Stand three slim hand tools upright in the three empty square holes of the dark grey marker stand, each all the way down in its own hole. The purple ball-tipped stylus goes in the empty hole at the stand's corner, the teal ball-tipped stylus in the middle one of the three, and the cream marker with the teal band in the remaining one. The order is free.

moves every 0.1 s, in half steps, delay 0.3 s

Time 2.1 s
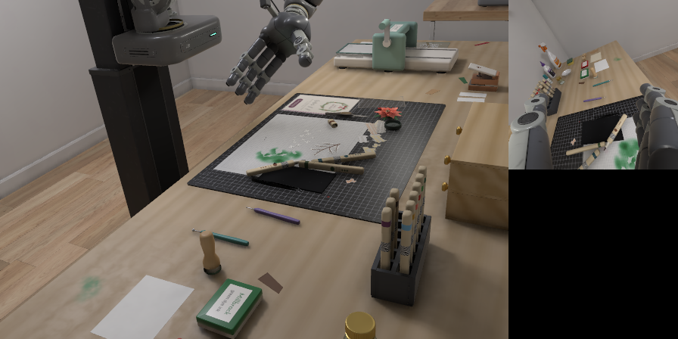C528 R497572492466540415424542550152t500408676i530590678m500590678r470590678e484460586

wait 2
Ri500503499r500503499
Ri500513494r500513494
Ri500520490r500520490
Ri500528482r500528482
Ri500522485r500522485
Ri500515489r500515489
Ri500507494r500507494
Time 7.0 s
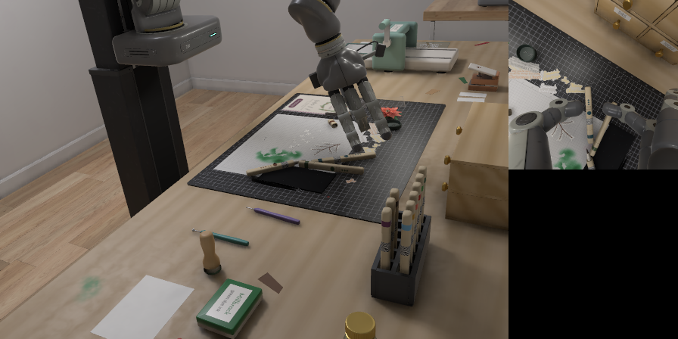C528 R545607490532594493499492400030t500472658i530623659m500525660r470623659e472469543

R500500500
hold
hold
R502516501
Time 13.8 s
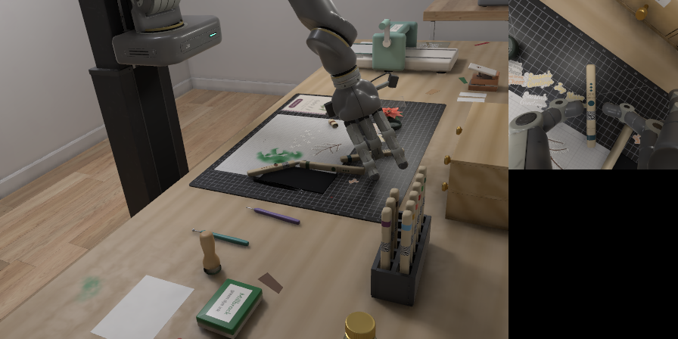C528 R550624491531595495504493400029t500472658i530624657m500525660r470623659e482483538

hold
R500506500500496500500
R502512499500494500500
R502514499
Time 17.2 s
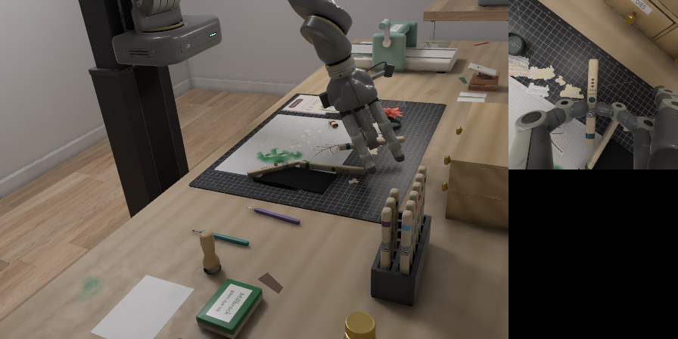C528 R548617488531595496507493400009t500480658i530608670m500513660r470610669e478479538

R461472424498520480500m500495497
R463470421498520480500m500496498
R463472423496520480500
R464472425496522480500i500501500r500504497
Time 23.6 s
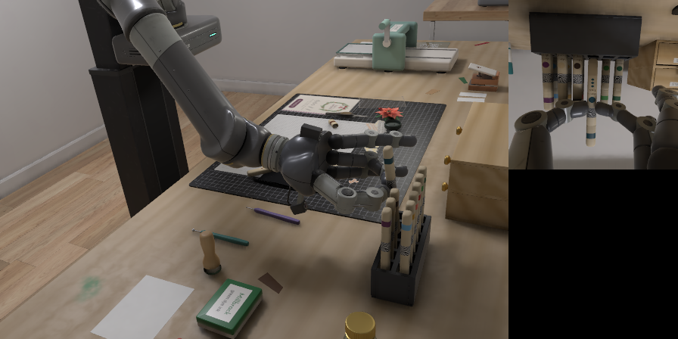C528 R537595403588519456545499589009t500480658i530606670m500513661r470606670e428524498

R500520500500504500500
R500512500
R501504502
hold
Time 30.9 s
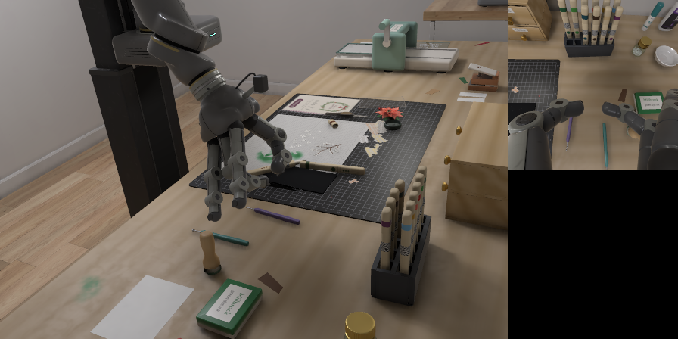C528 R491598424548581466446497416028t500473658i530623659m500524661r470625657e421480515

R420536517511498524500e534500503
R420534517511498524500e534502501
R435532514510500520500e535506498
R469526507e524510495
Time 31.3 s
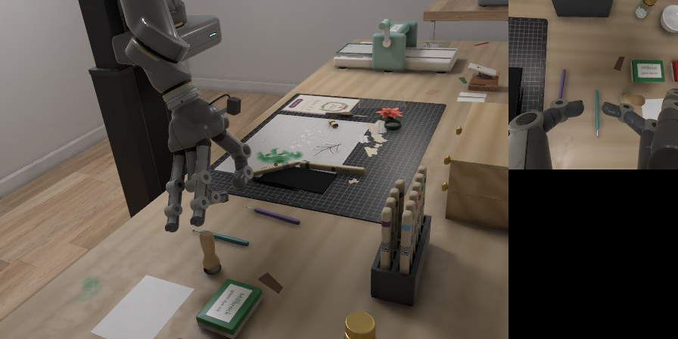C528 R472606428533590473447494415028t500473658i530623659m500524661r470625657e428477517

R492518502e513510496
Re506506498
hold
hold
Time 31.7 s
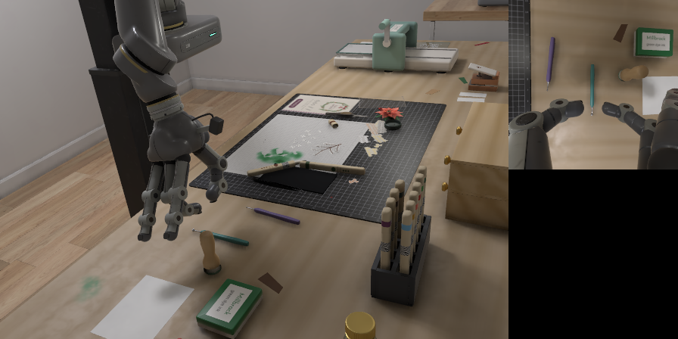C528 R461612430524595478448493415028t500473658i530623659m500524661r470625657e433478516

hold
R501520498
R500540494500498500500
R500550492
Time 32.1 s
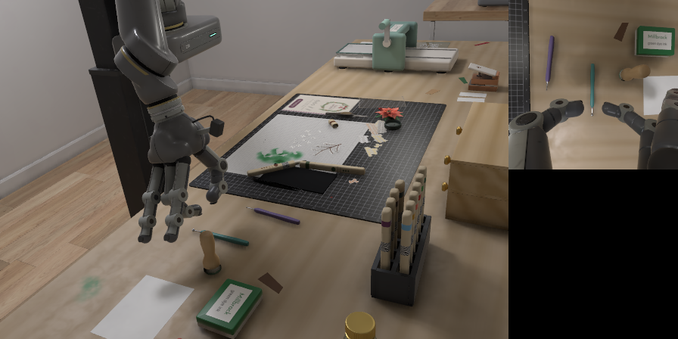C528 R461613431523595478448493415028t500473658i530623659m500524661r470625657e433479516

R500546494
R501538498
R500530500
R500522500
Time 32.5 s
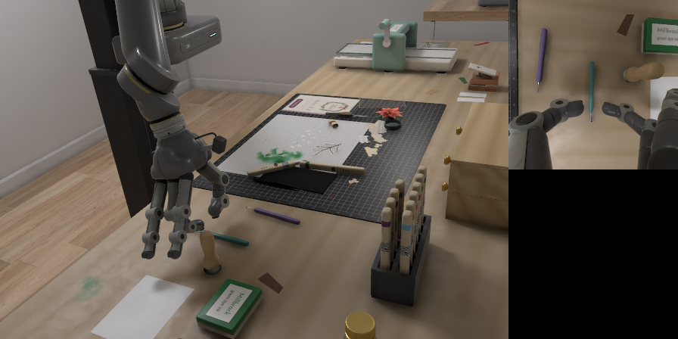C528 R461621429523595479449494414028t500473658i530623659m500524661r470625657e433484512

R500512500
R501506502
hold
Rt500501500
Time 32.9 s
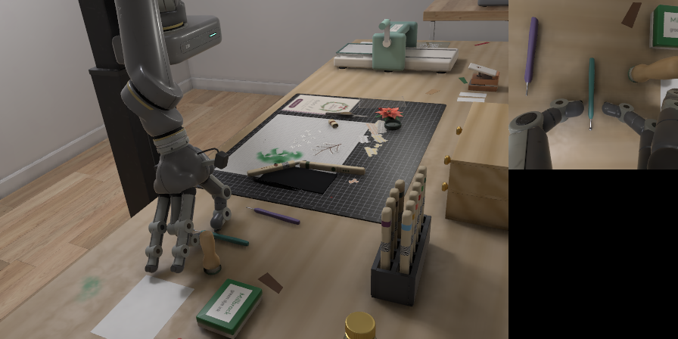C528 R461627429523595479449493414028t500473658i530623659m500524661r470625657e433489510

R500502500
Rt500504501i500502498m500495500
Rm500494500
Rt500504501
Rt500503500m500494499
Rt500503500m500494499
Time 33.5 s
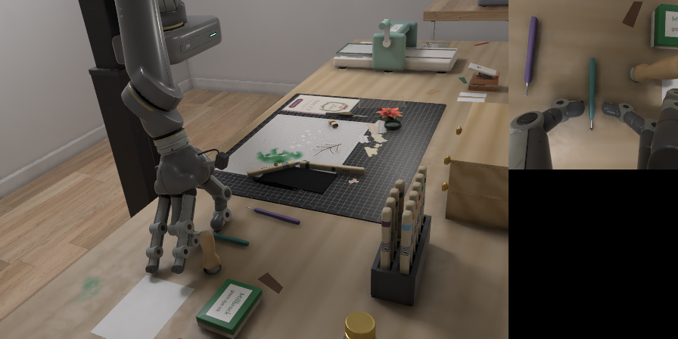C528 R461627429524595479449494414026t500474657i530623659m500524661r470625657e433489509

Rt500503500
Rt500503500m500495500
Rt500504500m500495500
Rt500504500m500495500
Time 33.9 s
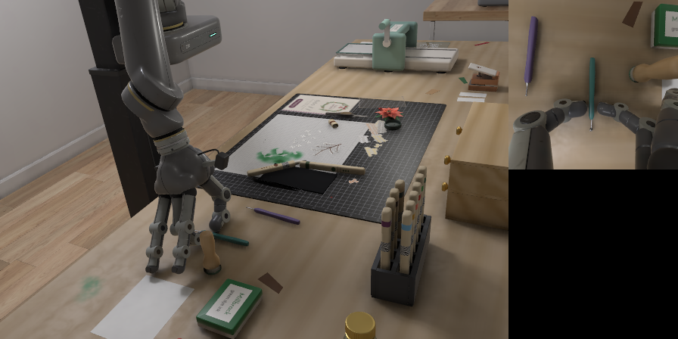C528 R461627429523595479449494414013t500479658i530622659m500515660r470625657e433489509

Rt500504500m500495500
Rt500504500m500496500
Rt500499500m500499500
Rt500501499i500501499m500497498r500497502
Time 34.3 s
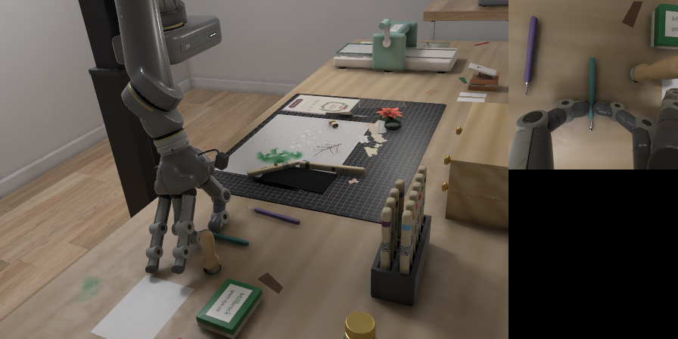C528 R461627429523595479449493414004t500482657i530622659m500510660r470625657e433489509

Ri500498501m500496497r500493506
Rt500503499i500497503m500495497r500493506
R500496500i500497502r500493505
R500490500i500499501r500492506
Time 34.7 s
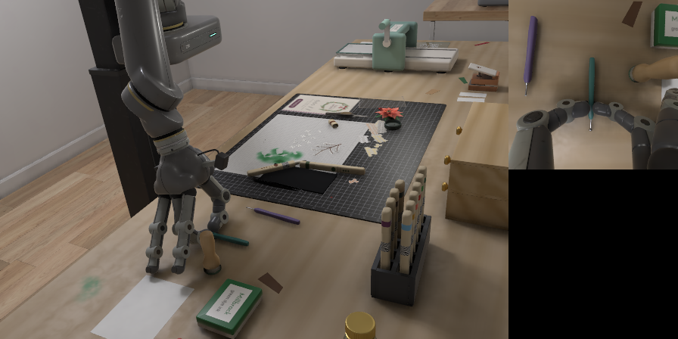C528 R461627429523595479449493414003t500483657i530621660m500509660r470623658e433489509

R502488499t500503499i500499501r500492506
R500488500i500496503m500495498r500494504
R500488500r500492505
R500482500i500497502m500496498
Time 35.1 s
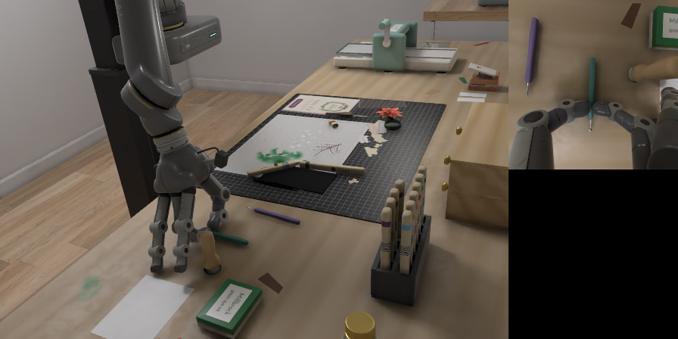C528 R461626429523595479449493414002t500483658i530617663m500508660r470614665e433488510

R499462502i500498502
R497442503i500497502
R495432504
R498432501i500499500
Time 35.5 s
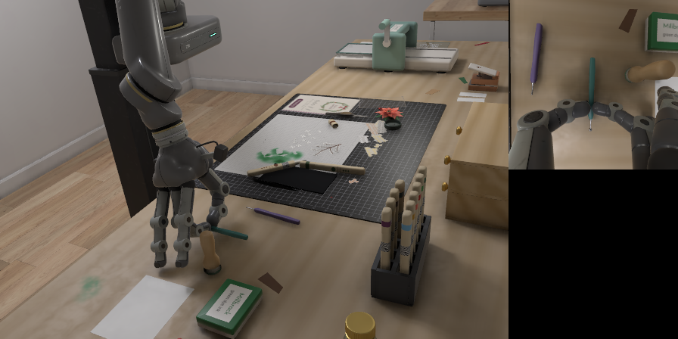C528 R461624429523595479449493414002t500483658i530613666m500508660r470607670e433486511

R514432498498500492500i500499501
R532432495494502485500i500497501r500499501
R553448495491504482500i500497502
R574466497490506480500i500500499
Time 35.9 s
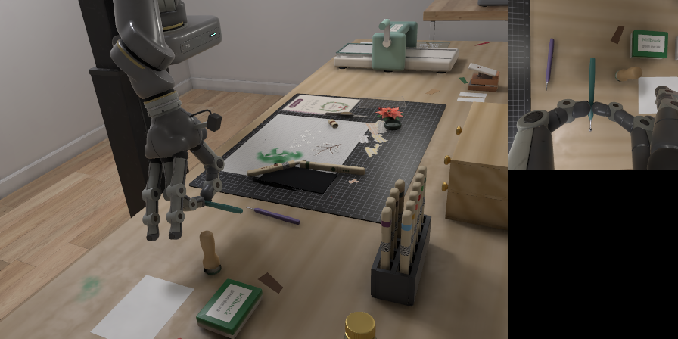C528 R461608429524595478449493414002t500483658i530610668m500508660r470606671e434478517

R582476497490506480500i500498501e484492503
R582474497488506481500e481496499
R581474500488504481500i500497502e481500499
R581474500490504478500i500496502m500495497r500499500
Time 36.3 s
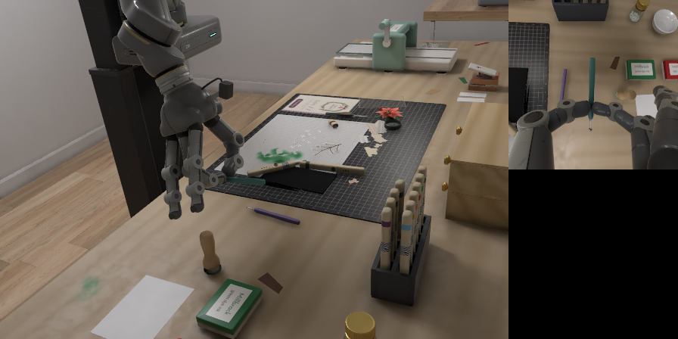C528 R472598428534590472446494416002t500483658i530608670m500508660r470605671e431472521

R582474497490506478500i500498501m500496498
R580474496490506478500
R580476498488504479500t500504498i500498501m500495497r500498501
R580476498488504479500i500495503m500494497r500495503
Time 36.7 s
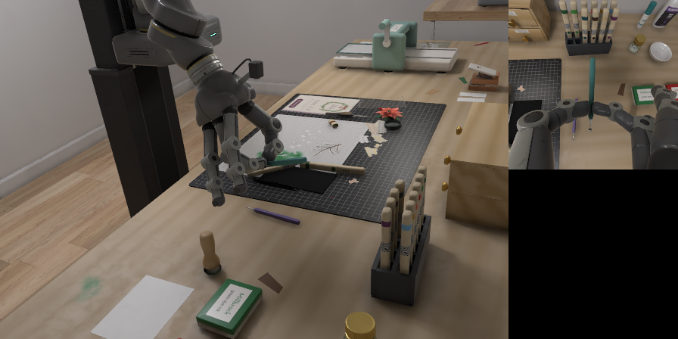C528 R493592427547580462441496419002t500483658i530604671m500508660r470604672e427472521

R580474498490506478500i500493503m500493496r500494503
R578474496490506480500t500505498i500494503m500492496r500494503
R547484497492502488500t500505497i500495502r500495502
R515494500t500506497
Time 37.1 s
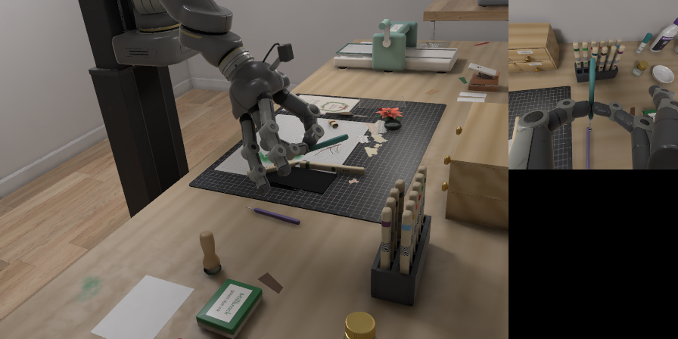C528 R511586426556568453437498422002t500483658i530601673m500508660r470601673e420477517

Rt500505497i500498501m500493496r500498501
R500500500499500498500t500504498m500495497
Rt500503499i500504498m500496498r500504498
Ri500507497r500507497
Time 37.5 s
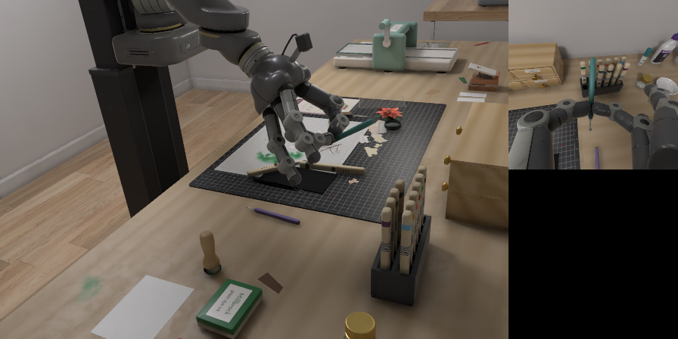C528 R519583426560562450436500423001t500483658i530596675m500508660r470596675e416483512

R500500500505504496500i500508496r500508496
R500502500527526478500i500507497r500506497
R500500500550550458500t500503498r500504498
R498500501561562451500t500504498i500501500m500494497r500501500e488508495
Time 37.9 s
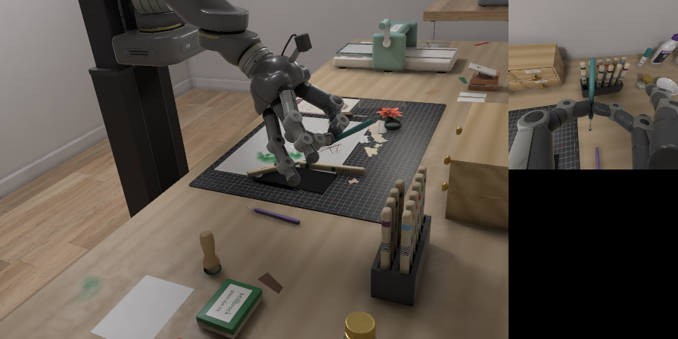C528 R519583426561562450436501423002t500483658i530600674m500508660r470600674e414484512

R501500502563562451500i500497502r500497502
R502500499560562449500t500505497i500496502m500493496r500494503
R499500498560564449500i500496502m500492495
R498500501563562451500t500506497i500497502m500491495r500496502
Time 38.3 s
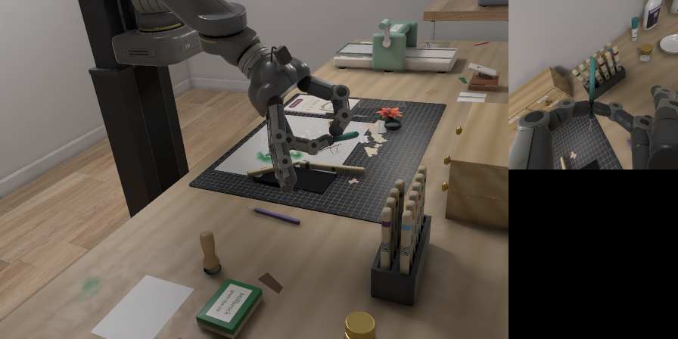C528 R519583426561562450420546460001t500484658i530605672m500508660r470604672e413486511

R502498501562560449500i500496502r500496502
R502498499560562449500r500496502e449568481
R498500499561562451500i500499500
R500500500560562449500i500499500e458572485
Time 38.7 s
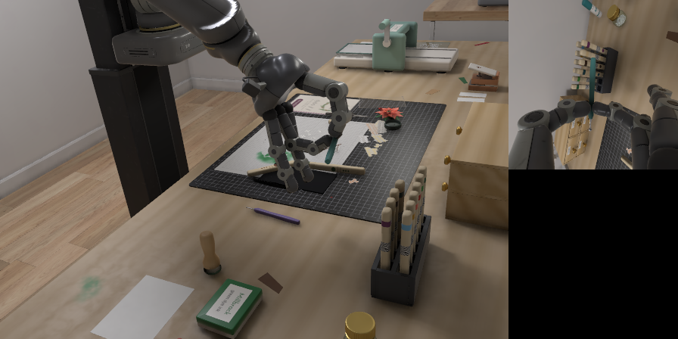C528 R519583426560562450443578527001t500484658i530601674m500508660r470599675e406492509

R502500499560562449500i500498501
R499500498562562449500e468572490
R500500500562562449500
R501500502560562449500e479574493
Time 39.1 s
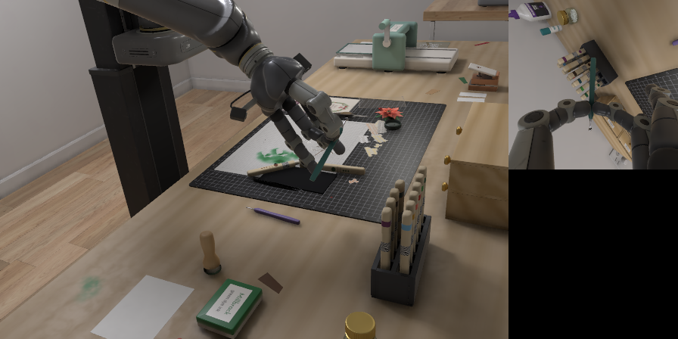C528 R520583426561562450499564577001t500484658i530598675m500508660r470595676e396507505

R503500497555558451500
R518508484528536459500
R535514471497514468500
R544518466480506473500e516616497
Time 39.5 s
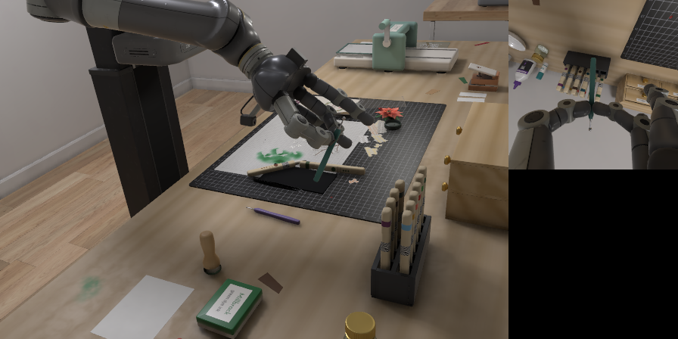C528 R520583426561561449555514582001t500484658i530596676m500508660r470595676e390523503

R544516466476504474500e519636507
R541514469478502475500
R540514472479502477500
R535516475482502482500
